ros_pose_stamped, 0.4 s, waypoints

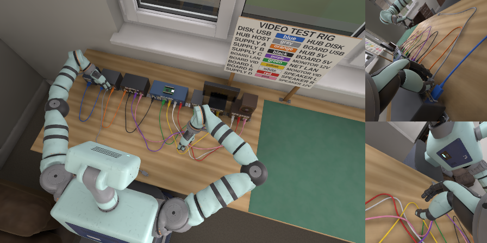R 433 -188 852, 1 0 -100, -84 53 0, 30, tips 13 18 104, 20 60 105, 6 61 105. L 649 335 799, -2 -6 -100, 21 98 -6, 9, tips 16 -34 103, 23 -54 106, 6 -56 108. Base. Camera 174 -251 1792, 36 11 -93, 26 -96 -1
right_pose: {position: {x: 0.4330, y: -0.1878, z: 0.8524}, orientation: {x: -0.482, y: 0.876, z: -0.001, w: 0.003}}
right_gripper: {position: 0.0299}
right_thumb: {thumb_x: 0.0129, thumb_y: 0.0180, thumb_z: 0.1043}
right_index: {index_x: 0.0203, index_y: 0.0601, index_z: 0.1052}
right_middle: {middle_x: 0.0057, middle_y: 0.0609, middle_z: 0.1054}
left_pose: {position: {x: 0.6487, y: 0.3350, z: 0.7988}, orientation: {x: -0.108, y: -0.994, z: 0.030, w: 0.005}}
left_gripper: {position: 0.0086}
left_thumb: {thumb_x: 0.0165, thumb_y: -0.0336, thumb_z: 0.1034}
left_index: {index_x: 0.0230, index_y: -0.0539, index_z: 0.1063}
left_middle: {middle_x: 0.0060, middle_y: -0.0556, middle_z: 0.1081}
base: {forward: 0.0000, left: 0.0000, turn_left: 0.000}

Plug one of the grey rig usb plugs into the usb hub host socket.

right_pose: {position: {x: 0.4351, y: -0.1864, z: 0.8515}, orientation: {x: -0.482, y: 0.876, z: -0.001, w: 0.001}}
right_gripper: {position: 0.0301}
right_thumb: {thumb_x: 0.0130, thumb_y: 0.0177, thumb_z: 0.1044}
right_index: {index_x: 0.0202, index_y: 0.0602, index_z: 0.1052}
right_middle: {middle_x: 0.0056, middle_y: 0.0612, middle_z: 0.1053}
left_pose: {position: {x: 0.6462, y: 0.3309, z: 0.7978}, orientation: {x: -0.104, y: -0.994, z: 0.027, w: 0.002}}
left_gripper: {position: 0.0000}
left_thumb: {thumb_x: 0.0154, thumb_y: -0.0502, thumb_z: 0.0957}
left_index: {index_x: 0.0182, index_y: -0.0386, index_z: 0.1009}
left_middle: {middle_x: 0.0045, middle_y: -0.0382, middle_z: 0.1004}
base: {forward: 0.0004, left: 0.0003, turn_left: 0.000}
